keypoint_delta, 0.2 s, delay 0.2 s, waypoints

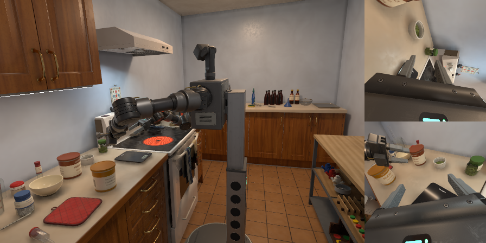R -359 383 1456, -80 39 -46, -50 0 87, 110. L -490 397 1290, -61 49 63, -10 -83 55, 49. Base. Camera 1495, -1 22 97, 100 4 0

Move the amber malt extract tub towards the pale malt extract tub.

R500500500500500500500500500 L468558520445509466448505329 B500500500
